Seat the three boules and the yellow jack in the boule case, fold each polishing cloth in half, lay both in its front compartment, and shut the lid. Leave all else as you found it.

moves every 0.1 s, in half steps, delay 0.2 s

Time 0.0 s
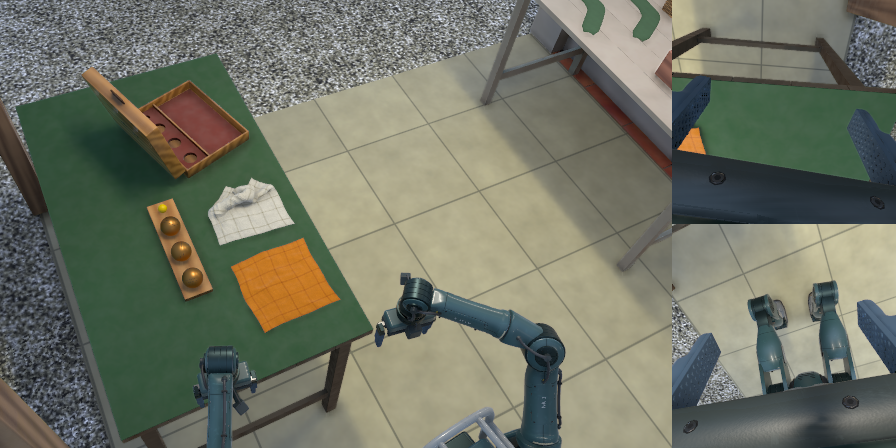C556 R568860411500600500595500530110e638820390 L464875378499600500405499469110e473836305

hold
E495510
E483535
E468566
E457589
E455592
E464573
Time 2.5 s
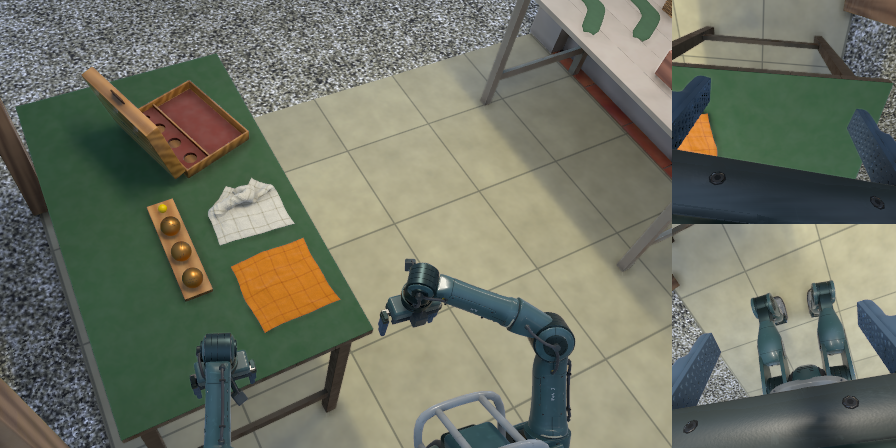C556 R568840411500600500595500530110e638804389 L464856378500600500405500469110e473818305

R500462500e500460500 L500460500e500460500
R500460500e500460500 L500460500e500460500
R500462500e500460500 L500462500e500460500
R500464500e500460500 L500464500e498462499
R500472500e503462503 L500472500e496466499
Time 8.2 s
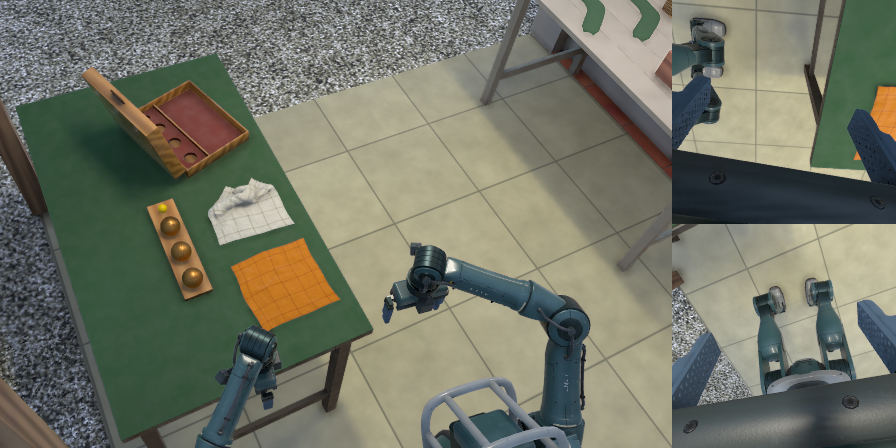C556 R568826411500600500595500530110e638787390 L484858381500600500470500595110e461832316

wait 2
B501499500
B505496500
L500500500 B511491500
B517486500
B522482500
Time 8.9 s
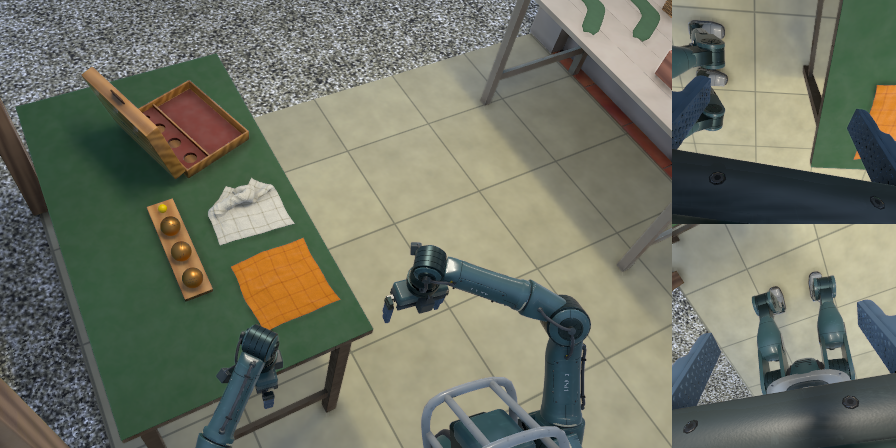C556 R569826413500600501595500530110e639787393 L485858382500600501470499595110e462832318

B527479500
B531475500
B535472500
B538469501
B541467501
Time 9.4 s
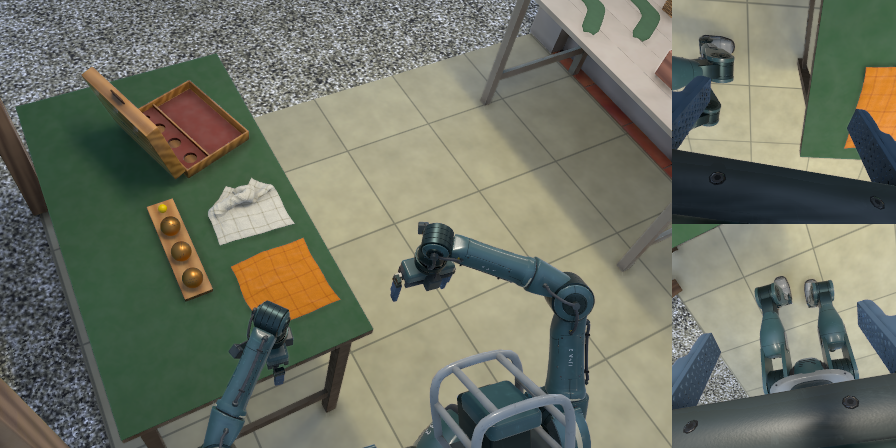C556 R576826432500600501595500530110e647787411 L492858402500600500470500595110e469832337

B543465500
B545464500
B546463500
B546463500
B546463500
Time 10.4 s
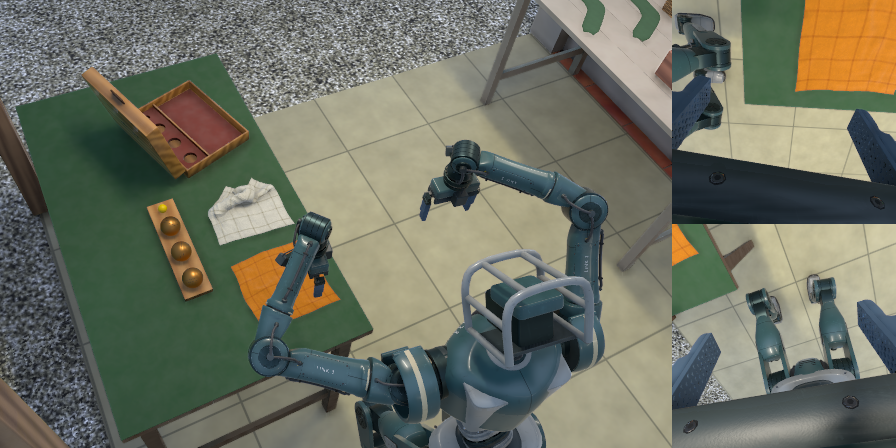C556 R599827490500600500595500530110e669787469 L515858460500600500470500595110e492832395

B531476500
B526479500
B521483500
B516487500
B510491500
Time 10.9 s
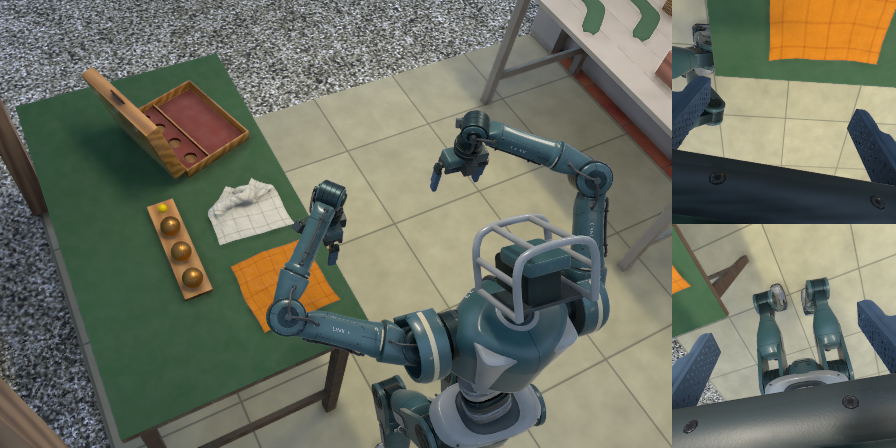C556 R606827510500600500595500530110e676787489 L522858479500600500470500595110e499832414

B505496500
B503498502
B507494508
B514488515
B521482522
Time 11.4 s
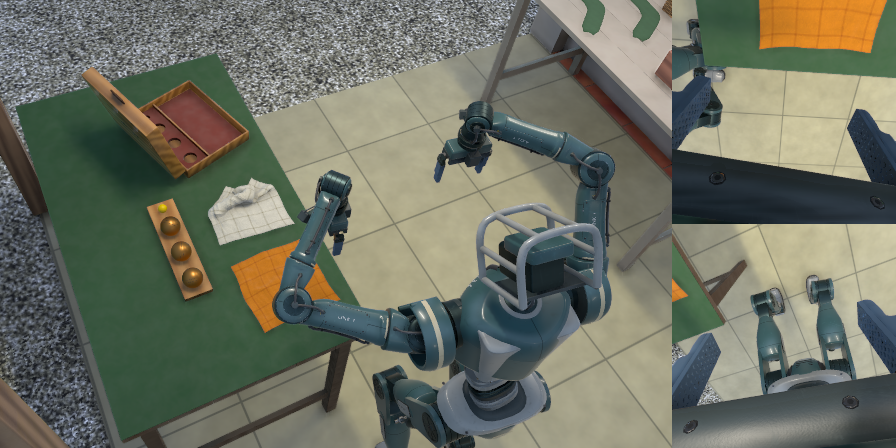C556 R607826513500600501595500531110e678787494 L523858482500600500469500595110e501832417

B527477529
B532473535
B537470539
B540468541
B541467543
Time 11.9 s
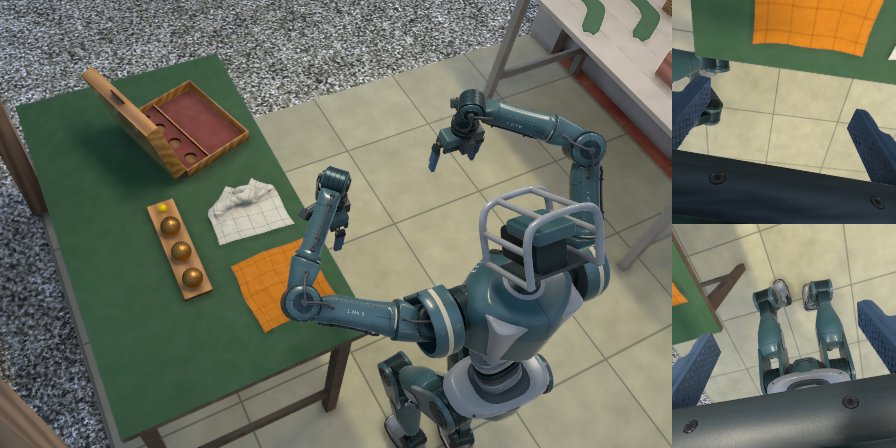C556 R603826529500600501591500542110e675787517 L523858488500600500458499591110e508832421

B540467543
B540468543
B538470541
B534472537
B529476531
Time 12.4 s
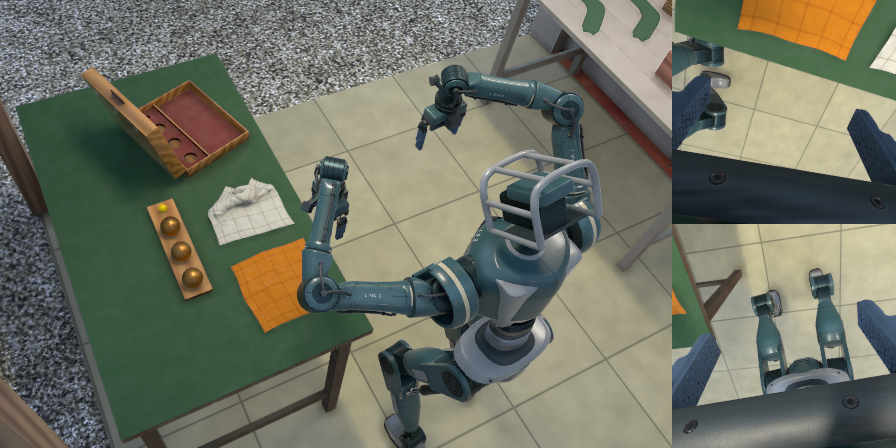C556 R594826548500600500583500555110e666787549 L522858495500600500445500584110e518832427

B524480526
B518485520
B511490512
B505496505
B504497508
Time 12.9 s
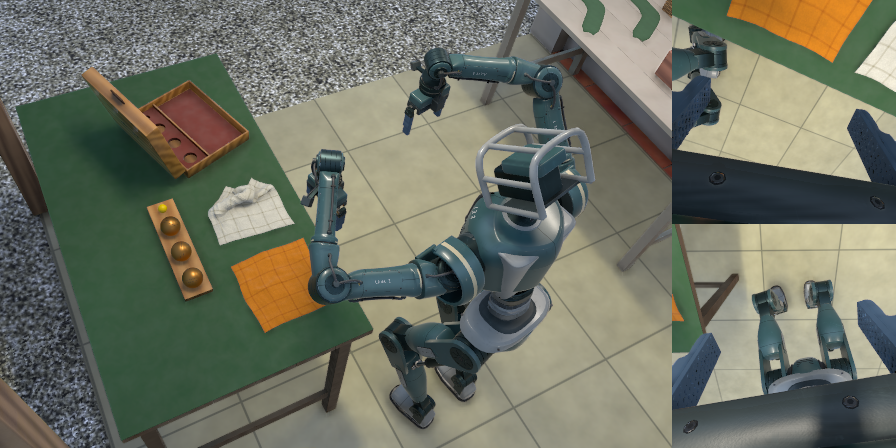C556 R587827560500600500577500563110e660787566 L520858500500600500437500577110e523832431

B509493519
B517487533
B524483546
B529479557
B533476564
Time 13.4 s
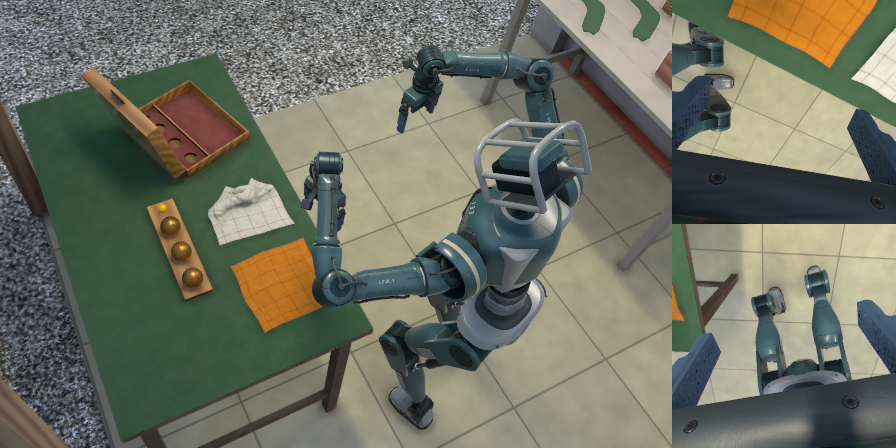C556 R579826562500600500571500571110e650787575 L518858496500600500429500571110e527832428

B536474569
B539474573
B538474573
B536475570
B533477564
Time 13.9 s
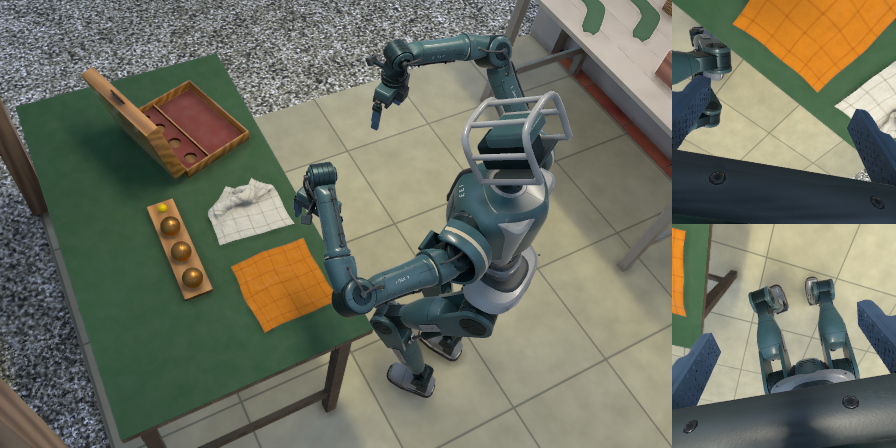C556 R557826565500600500552500585110e621787596 L514858487500600500415500552110e541832421

B529480556
B523484546
B517488533
B510493519
B504497509
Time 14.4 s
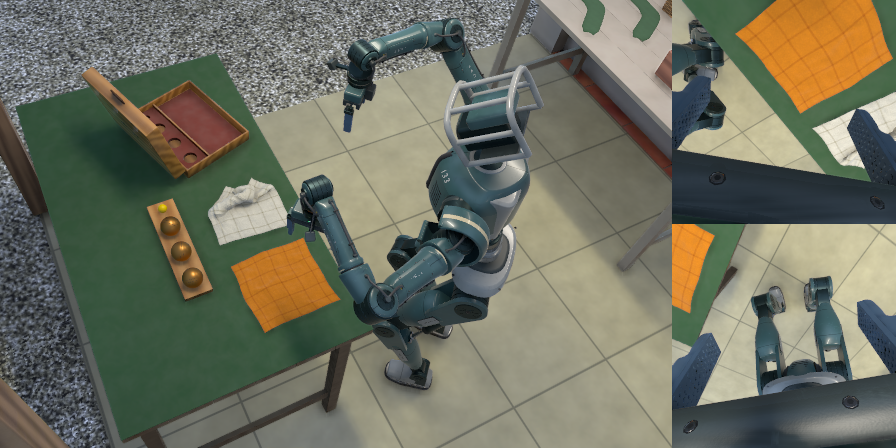C556 R538827562500600500533500595110e596787606 L512858477500600500406500533110e551832419

B503496510
B508490521
B515483535
B520478548
B525474558
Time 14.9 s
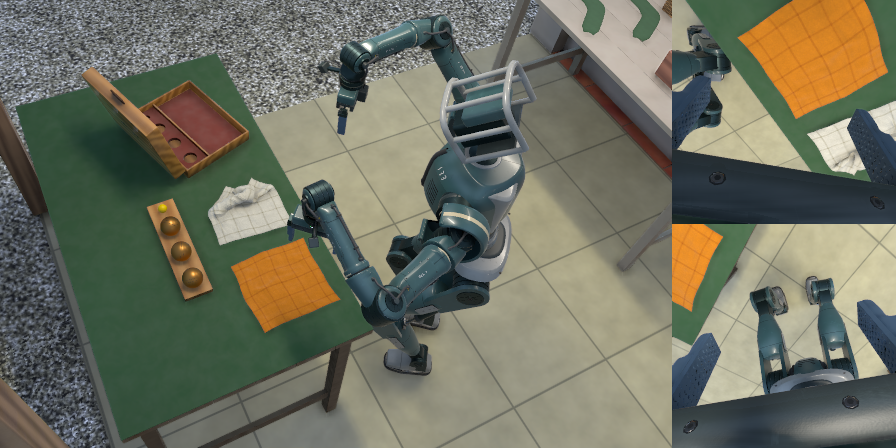C556 R534826560499600500526500597110e587787609 L513858473499600500404499526110e557832419

B528470566
B531468571
B532468573
B531468572
B529470569
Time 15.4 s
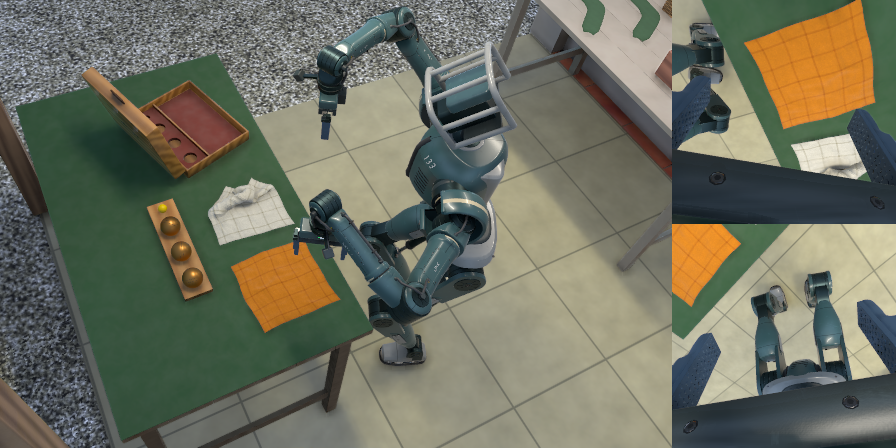C556 R517826555500600500502500600110e556787614 L519858465500600500400500503110e575832422

B527473563
B523476554
B518480544
B513486532
B508492518
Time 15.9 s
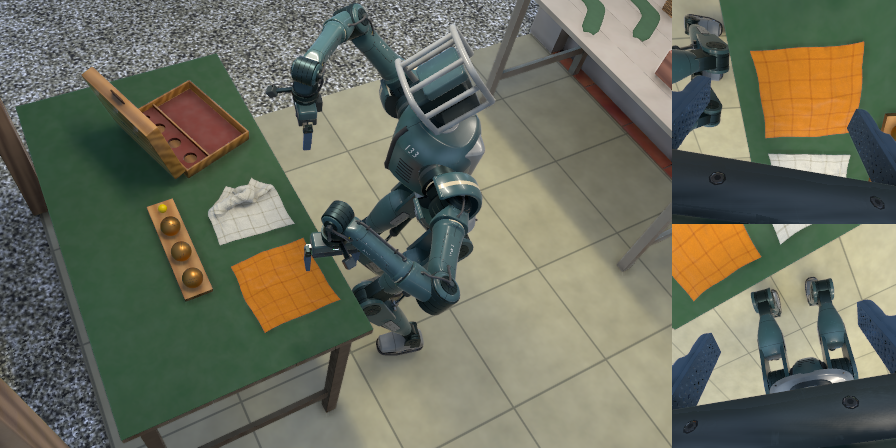C556 R502827544500600500477500597110e529787612 L526858457500600500403500477110e590832429

hold
hold
hold
hold
hold
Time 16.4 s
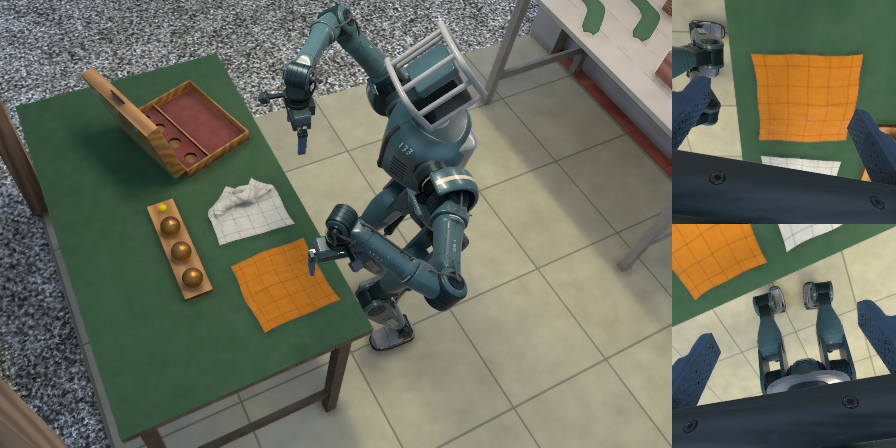C556 R501826542500600500474500597110e525787611 L527858456500600500403500474110e591832430

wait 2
B501499501
B508494506
B517487513
B527480520
B535475525
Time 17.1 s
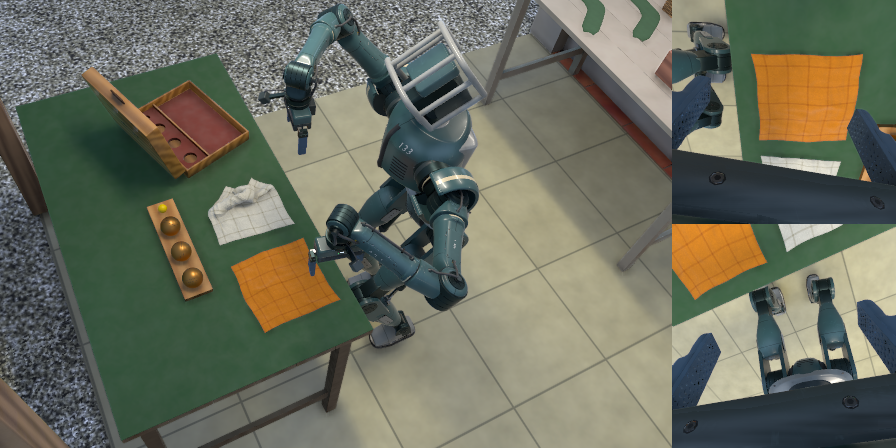C556 R499826541499600500473500596110e520787611 L527858456499600500404499473110e590832432

B541471529
B543469531
B542469531
B538472529
B533477525
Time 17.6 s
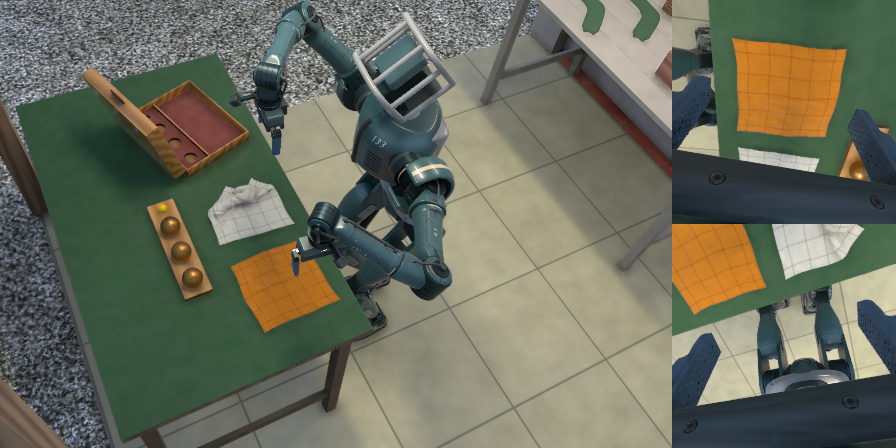C556 R477827539500600500463500593110e490787611 L513858458500600500407500463110e579832440

B525483518
B515489511
hold
hold
hold
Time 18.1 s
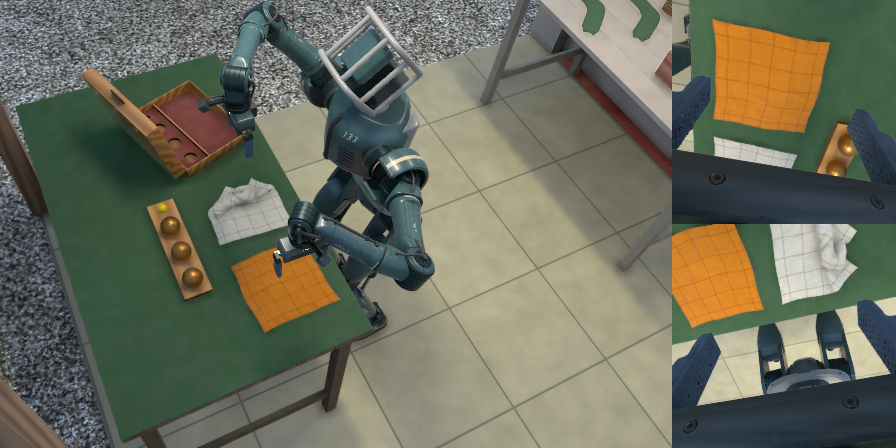C556 R462827536500600500456500590110e474787609 L505858457500600500410500456110e573832444

hold
hold
hold
hold
R489520499499500502474 L504514491502500501460
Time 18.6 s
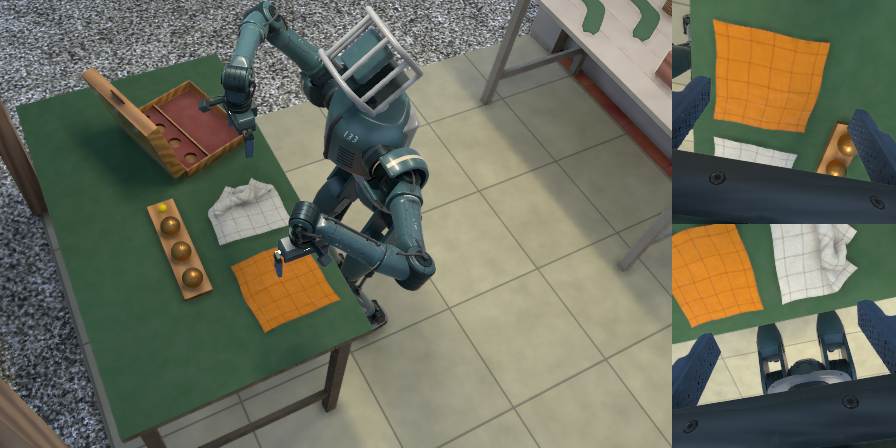C556 R463827536500600500456500590110e474787609 L505858457500600500410500457110e573832444

R473542500497498505500 L511532483504500502460
R458564500497498507500 L515552474505500503460
R449578500496498509500 L518564467505498503460
R445586498494496508500e472524513 L522568464507498503460
R445588500493496510500 L522568464507500503463
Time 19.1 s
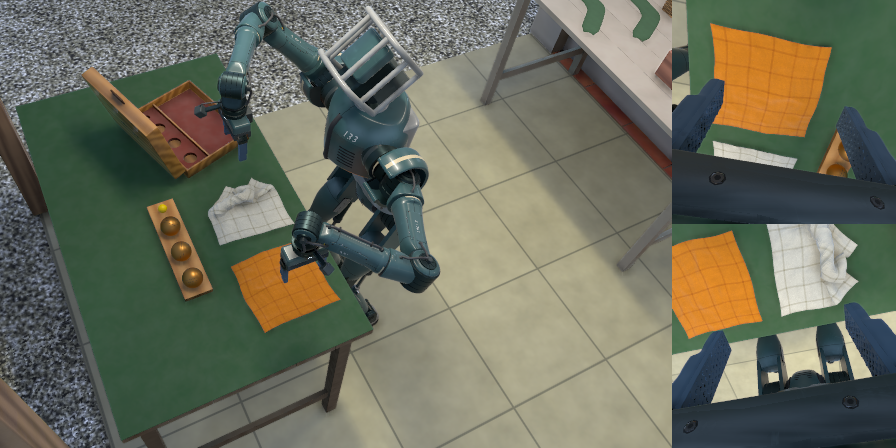C556 R457837536495600498456500590084e469792611 L508866453498600503410500456082e580838443

R445586500495496511500 L518554471505500503500
R445586500495496511500 L512538479504500502500
R445588500493498510500e474532503 L505520489
R445588500493498510500e476532499
R445586500496496509500e475536497
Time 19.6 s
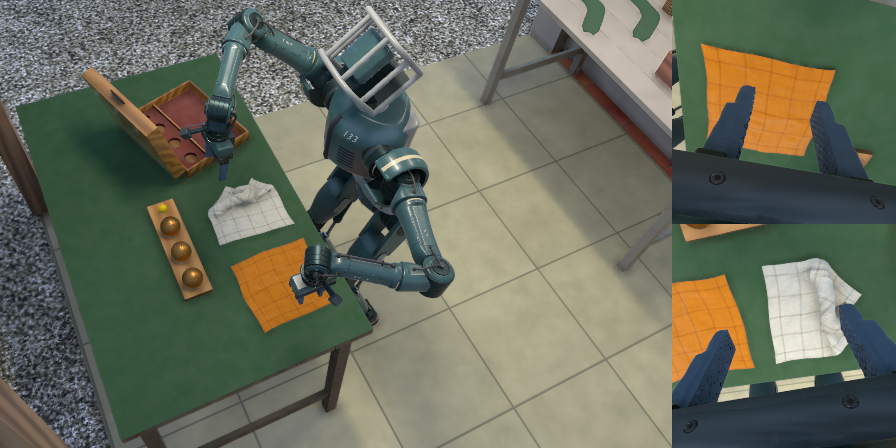C556 R441861536487599492452500588084e461800613 L513881445496600508410500456040e588843444

R445586500496496509500e476538495
R445586500495498511500
R445586500493498510500
R445586500493496510500e469560500
R445586500495496511500e471564499
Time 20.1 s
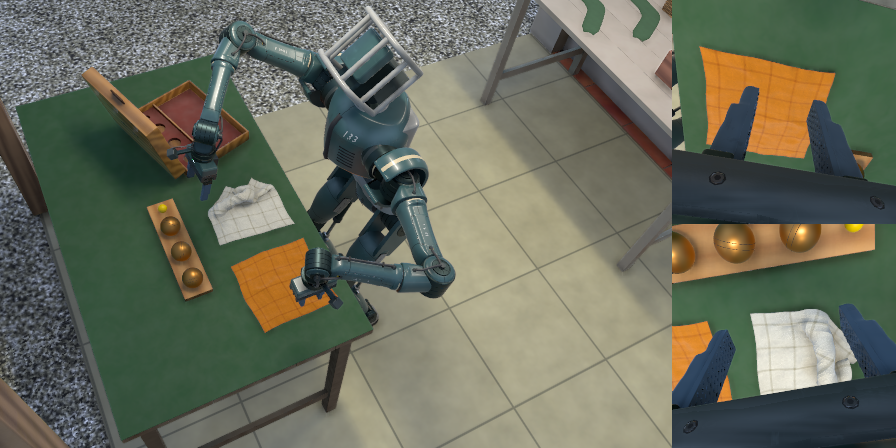C556 R426885536478597487450500587084e454811612 L513881445496600508410500456040e588843444

R445586500495498511500e475568497
R447582499495498511500e479568498
R458566500494498508500
R469548500496498505500
R484526501498498504500
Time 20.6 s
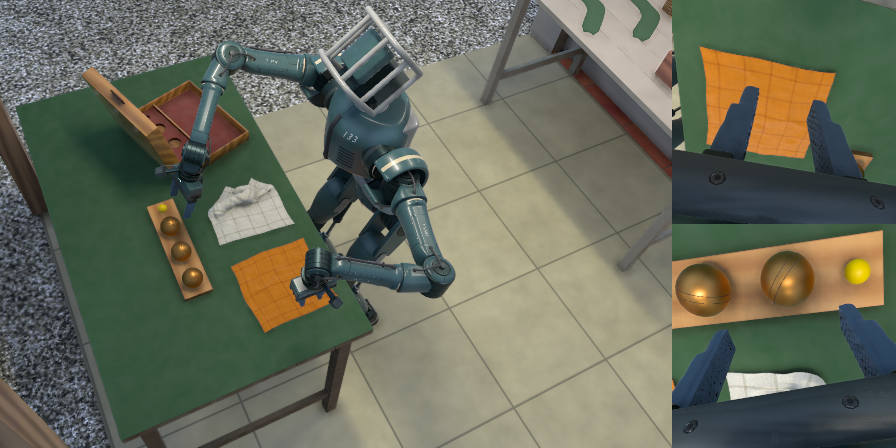C556 R410910536470593481447500585084e448829611 L513881445496600508410500456040e588842444

hold
hold
hold
R494514495
R490530488
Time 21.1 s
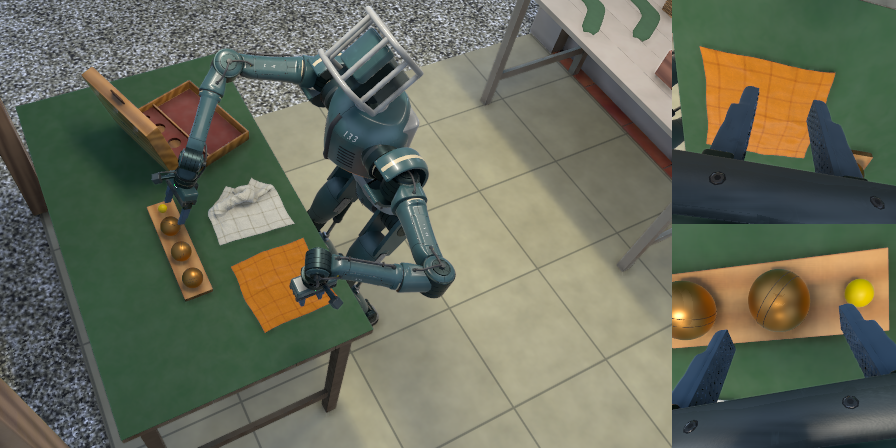C556 R408913536468593480447500585084e447831611 L513881445496600508410500456040e588842444

R488544483
R485552481500500500492
R485548484
R487538489
R490530493
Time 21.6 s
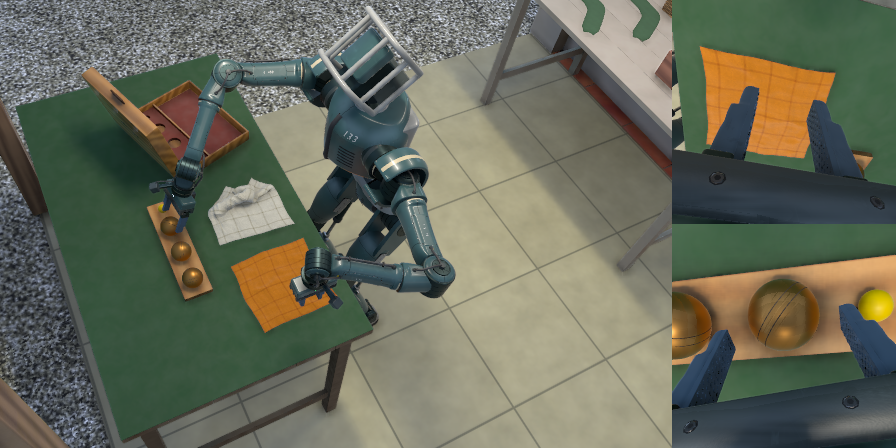C556 R404924532469593480447500585084e447841604 L513881445496600508410500456040e588842444

R492526494
R495516496
hold
hold
R499498502500500500460
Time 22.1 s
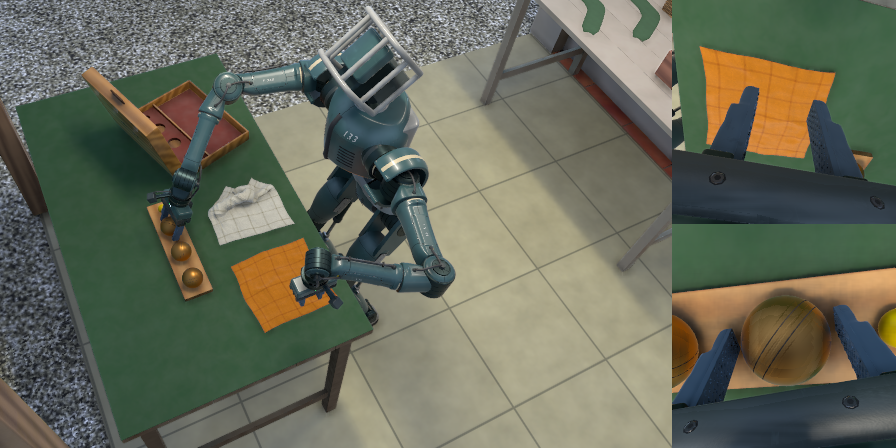C556 R402930530468593480447500585076e448846602 L513881445496600508410500456040e588842444

R499500502500500500460
R500500500500500500460
R501500498500500500490
R501500498500500500490
R501500498500500500490
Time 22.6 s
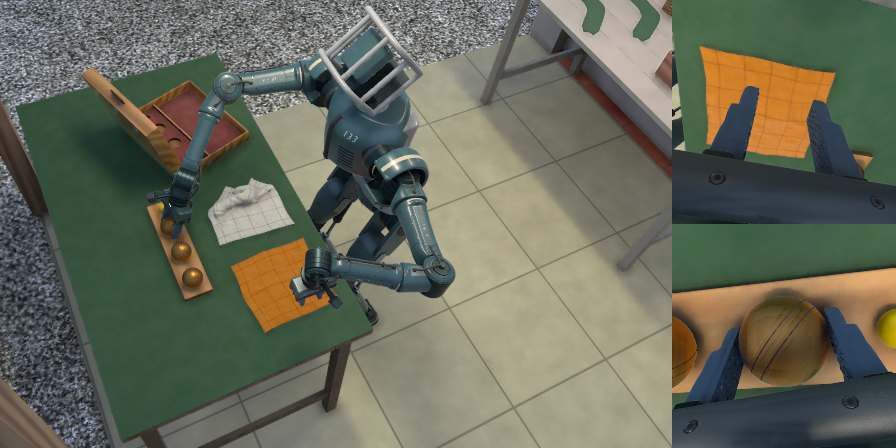C556 R402930531468593480447500585062e448845602 L513881445496600508410500456040e588842444

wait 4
R501474498
R500446500
R504414511499502502500
R515398529499504502500
R530418557499506502500
R541448580499508502500e498452592
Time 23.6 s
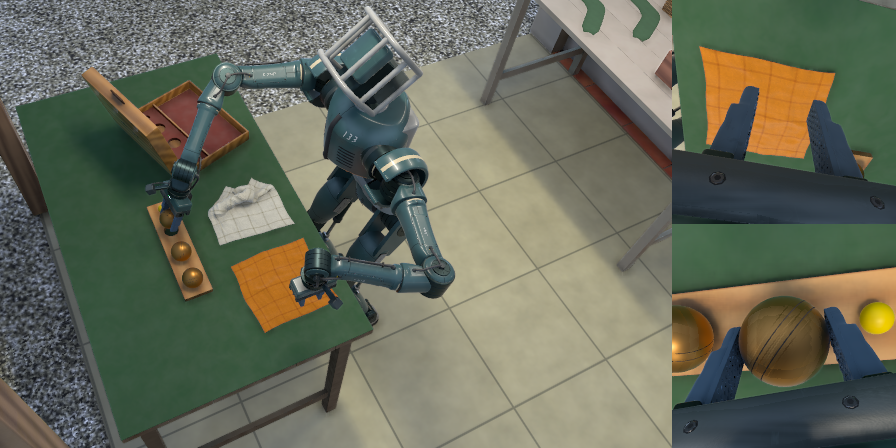C556 R405913535467592480448500586062e447835608 L513881445496600508410500456040e588842444

R550478593500510500500e499476598
R553488597500510500500e504492606
R555496598499510502500
R553496597499510502500e516508601
R547498600500510500500e522520606
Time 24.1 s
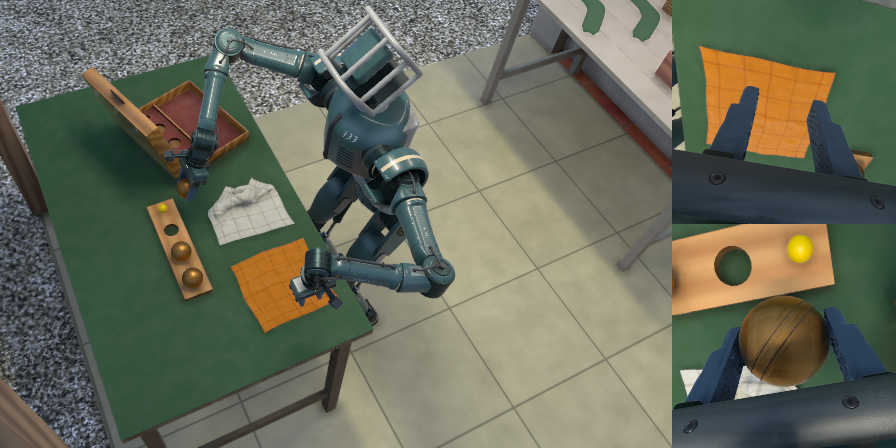C556 R418909561465592483456500590062e448828635 L513881445496600508410500456040e588842444

R536498604499510502500e531522606
R517500608499512502500e541530609
R500500611499512502500e551536607
R477502607500512500500e554540595
R457504602502512501500e550538575
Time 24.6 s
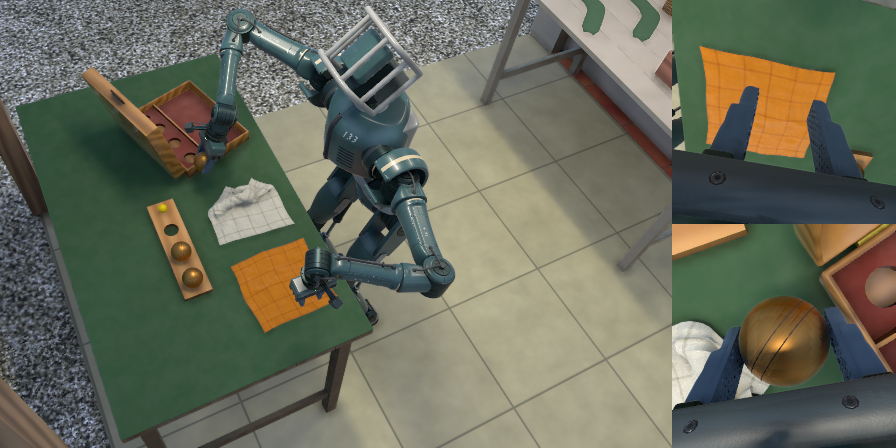C556 R424910589462592486466500594062e457835664 L513881445496600508410500456040e588843444

R438504592501510503500e544526557
R426504584501510503500e533514538
R422504578499510502500e518508518
R420502574499508502500
R420500574501508503500
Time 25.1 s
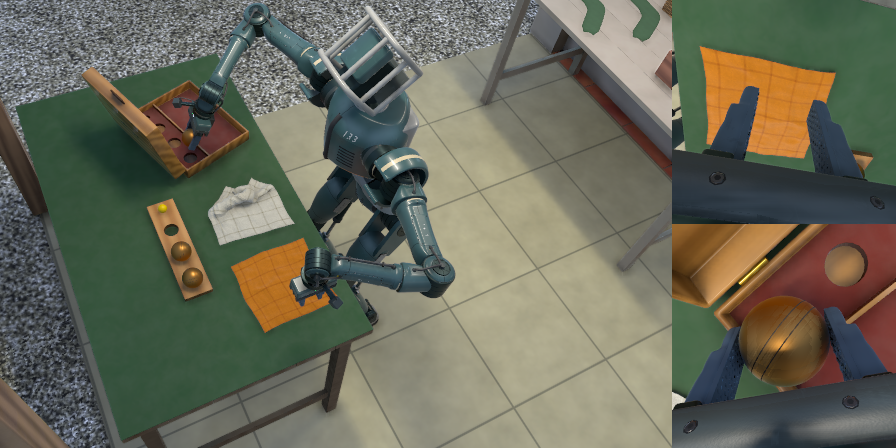C556 R405912613461591490475500597062e467842678 L513881445496600508410500456040e588843444

R420502574501510503500
R420502573499508502500
R424502570499508502500
R436500558501508503500
R455498543
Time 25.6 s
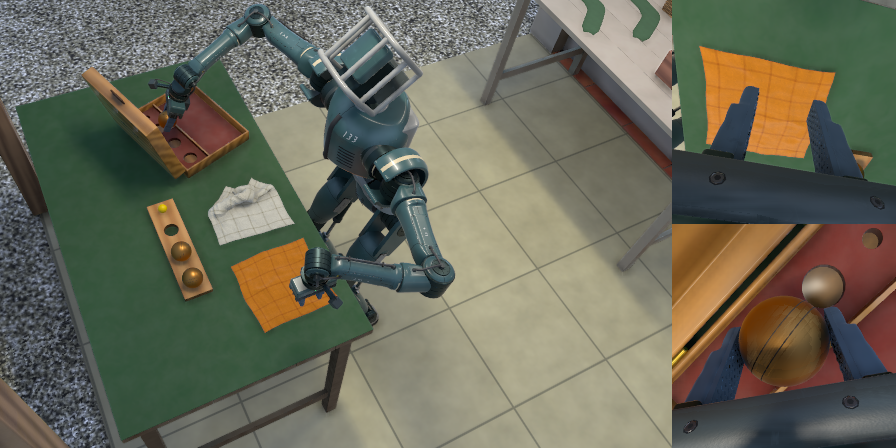C556 R383914633459591492483500598062e466843677 L513881445496600508410500456040e588843444

R477496520499502502500
R494494504
hold
hold
hold
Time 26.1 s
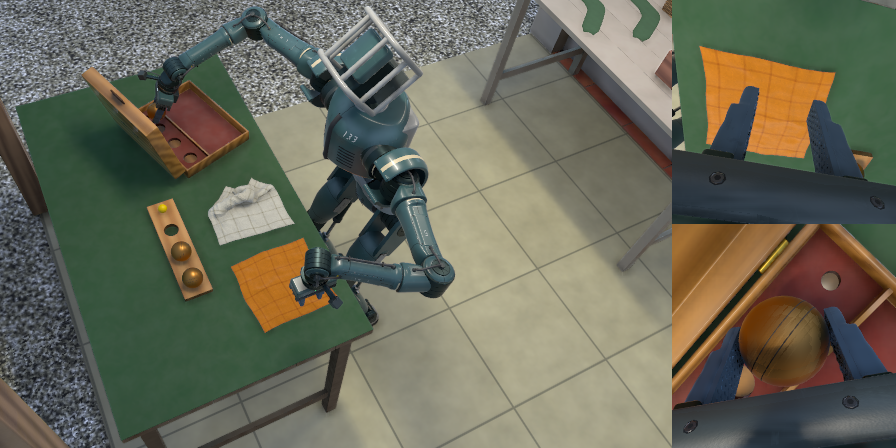C556 R378915637458591493484500599062e465844675 L513881445496600508410500456040e588843444

hold
R503494499
hold
R503494499
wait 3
R499518497
R497540496e485502484
R497550496
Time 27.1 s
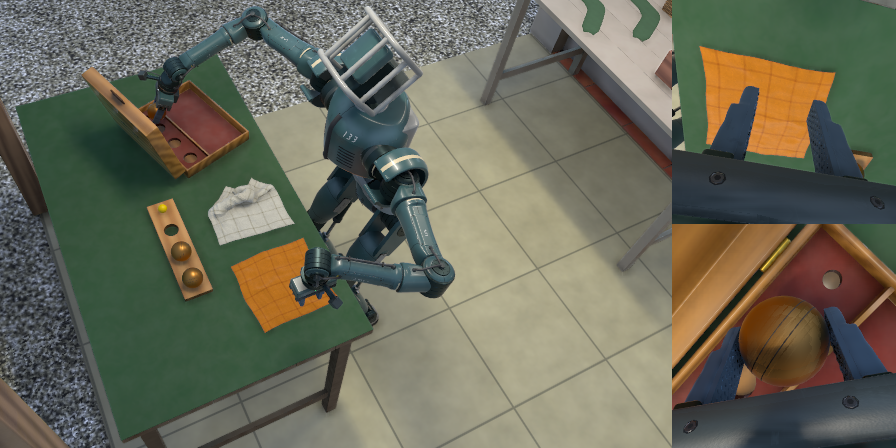C556 R378916637458590493484501599062e464844675 L513881445496600508410500456040e588843444

R497544496
R501538498
R501526498
R503510499
hold
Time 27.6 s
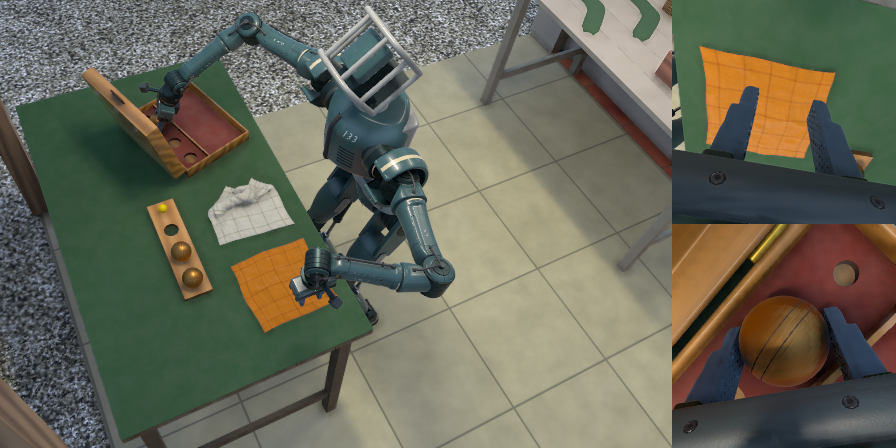C556 R377929636458591493484500599062e461846671 L513881445496600508410500456040e588842444

hold
R502496501500500500500
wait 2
R501494498
R501498498500500500510
R501498498500500500508
hold
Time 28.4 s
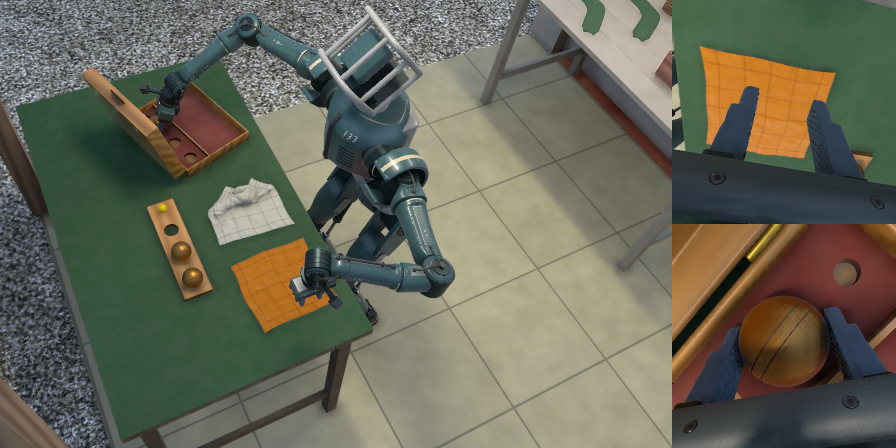C556 R377929636457590493484501599071e461847671 L513881445496600508410500456040e588842444

hold
hold
hold
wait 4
R499502502
hold
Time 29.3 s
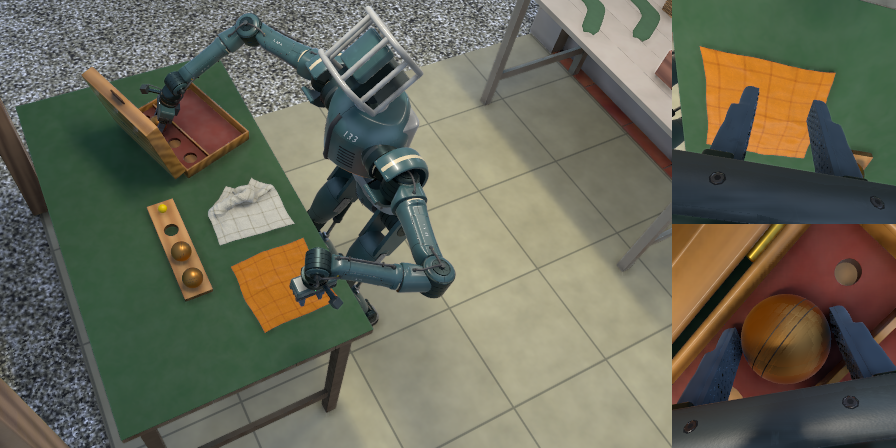C556 R377929636458590493484501599070e461847671 L513881445496600508410500456040e588842444

hold
R503476499
R506450501
R510422503
R515408501501498498500
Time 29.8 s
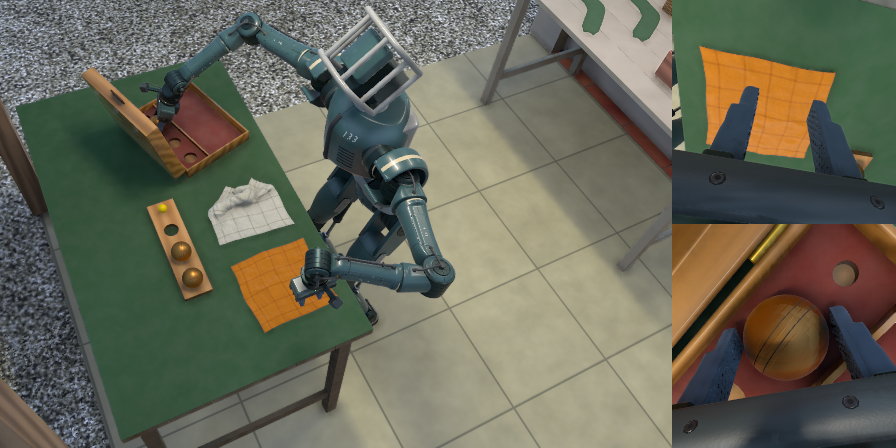C556 R378922637458590493484500599070e462845673 L513881445496600508410500456040e588842444

R531416482501496498500
R550438460501494498500
R566468441500492500500
R576494430500490500500
R579504425501488498500e506496505
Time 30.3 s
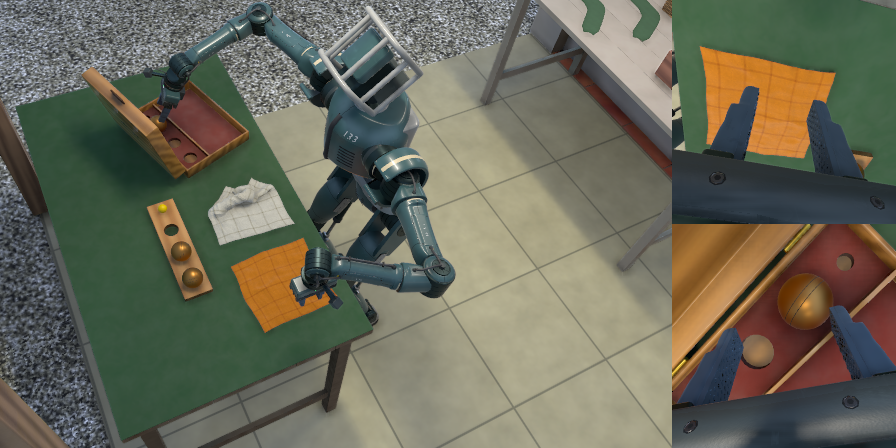C556 R389905629459591491480500598070e469842680 L513881445496600508410500456040e588842444

R579506425501488498515e497492496
R579506425499488497500
R579508425499488497500
R578506422501486498500
R572506419501486498500
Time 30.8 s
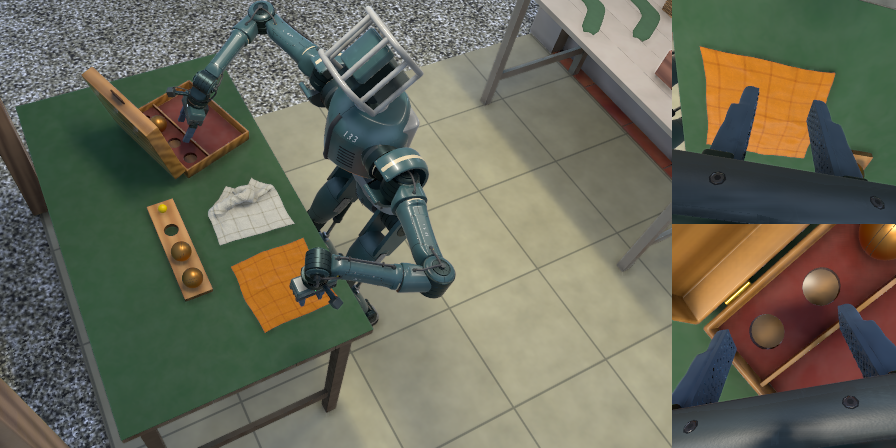C556 R411907609461591488469500595085e469841679 L513881445496600508410500456040e588842444

R566506414499488497500e462484455
R558508408499488497500e453478442
R544506401498486499500e448478424
R530508397501486498500e446484409
R516508394501486498500e450492400
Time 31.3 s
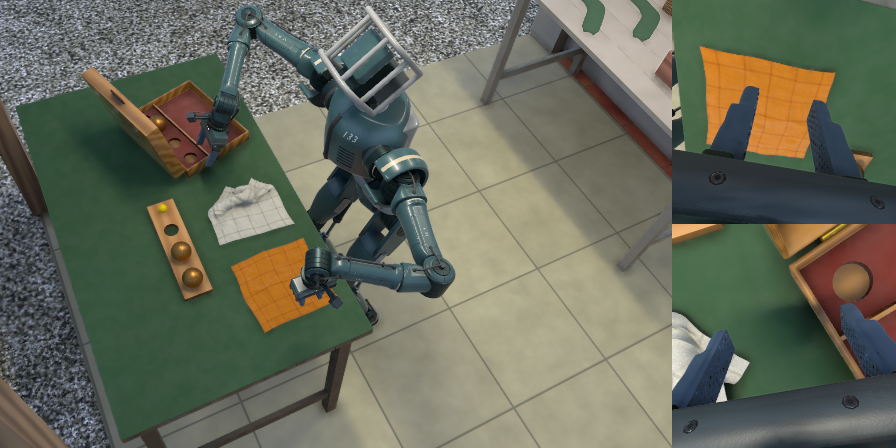C556 R427908584463591483458500591085e457837665 L513881445496600508410500456040e588842444

R504506391499486497500
R492506394498488499500
R484508396500488500500
R478508394501488498500
R478506394501488498500
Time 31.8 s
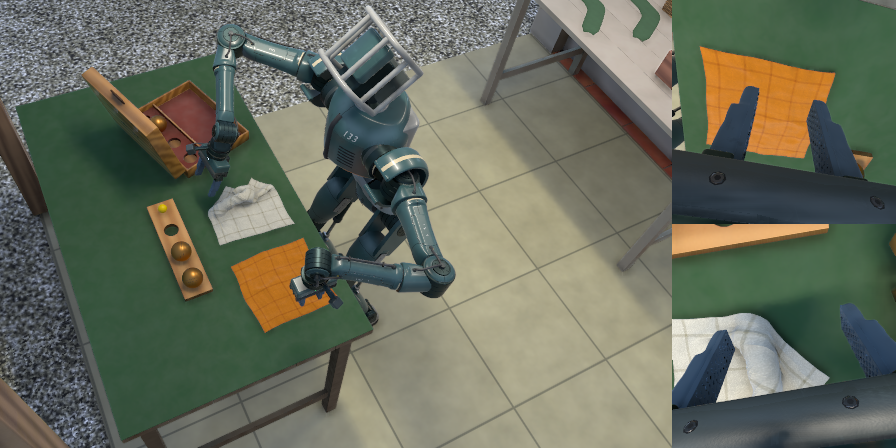C556 R427911552467592480446499584085e447836637 L513881445496600508410500456040e588842444

R478506394500488500500
R477506396498488499500
R475508397498488499500
R476508402500488500500
R481506420500490500500
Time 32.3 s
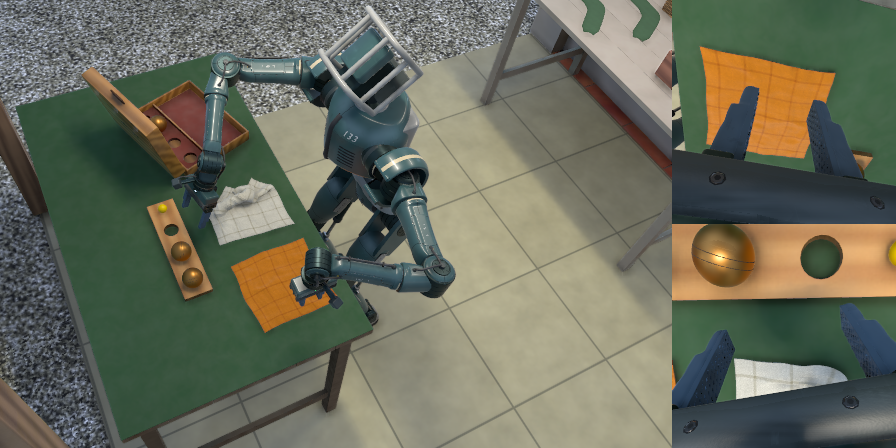C556 R421912525471593477438500578085e446841610 L513881445496600508410500456040e588842444

R487502440499494502500
R490502471499496502500 L500500500
R495500491
hold
hold
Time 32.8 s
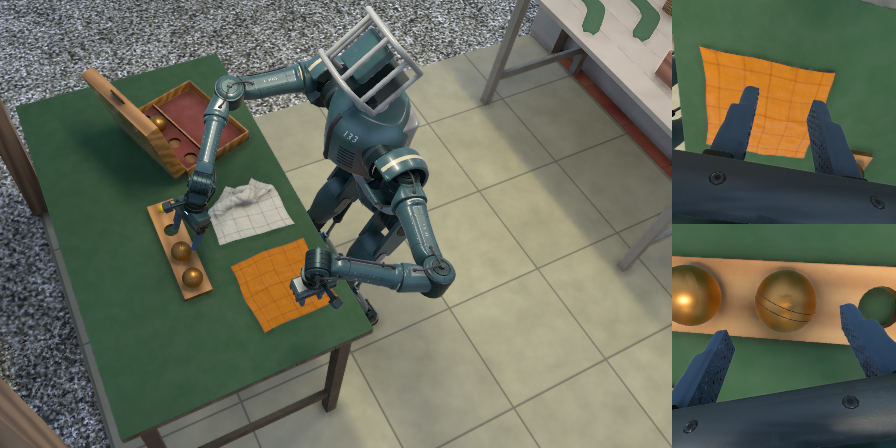C556 R418913512472593475433500575085e449845597 L513881445496600508410500456040e588842444

hold
hold
R497500501
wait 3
R495514496
R491532491
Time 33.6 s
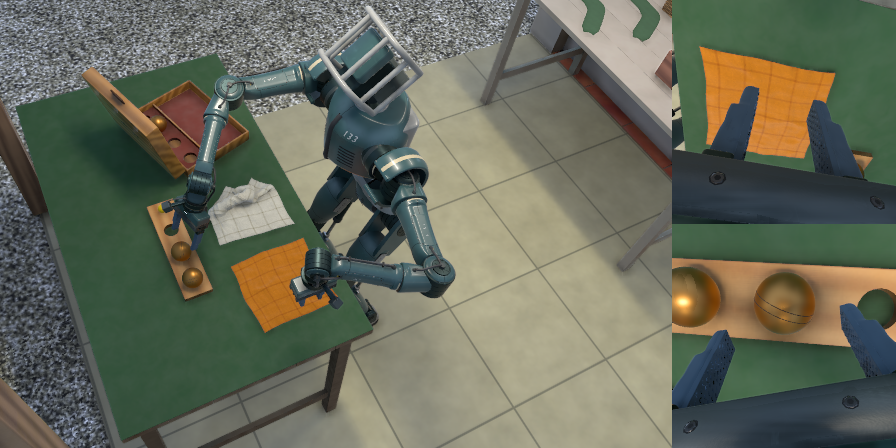C556 R418913512472593475433500575085e449845597 L513881445496600508410500456040e588842444

R488548488
R485554484500500500492
R486550487
R490540488
R491532491
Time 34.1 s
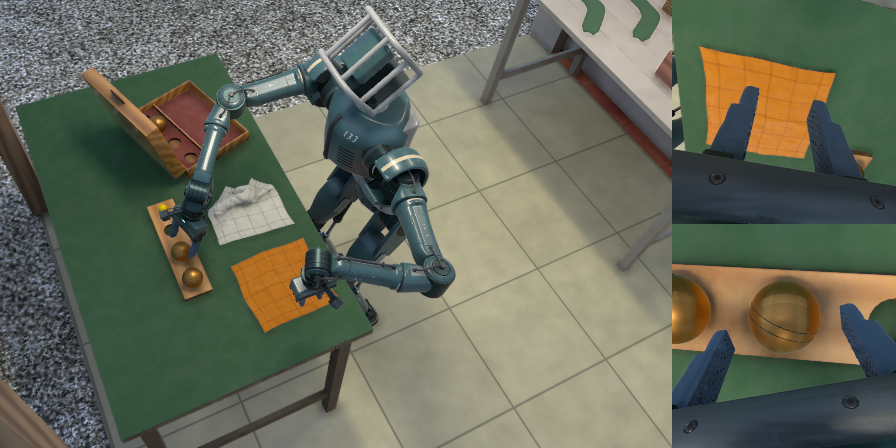C556 R415924509472593475433500575078e452853591 L513881445496600508410500456040e588842444

R492526494
R495514496
hold
R500500500
R500500500500500500460
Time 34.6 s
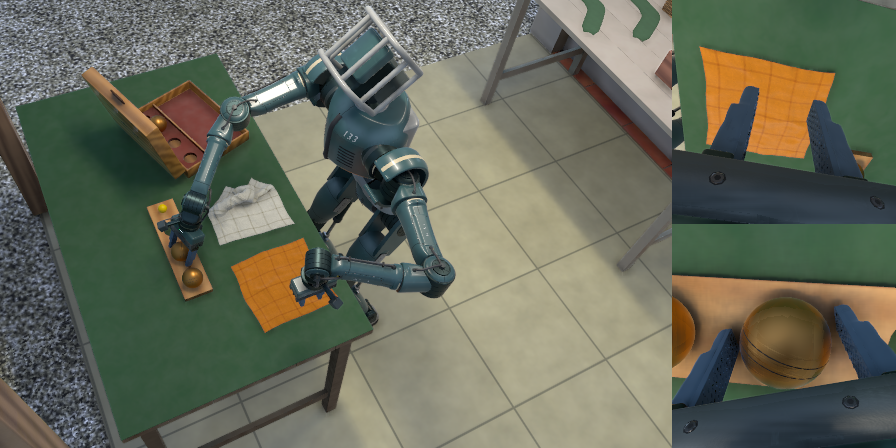C556 R413931507472593475433500575077e454858588 L513881445496600508410500456040e588842444

R500500500500500500460
R500500500500500500460
R500500500500500500460
R500500500500500500490
R500500500500500500490
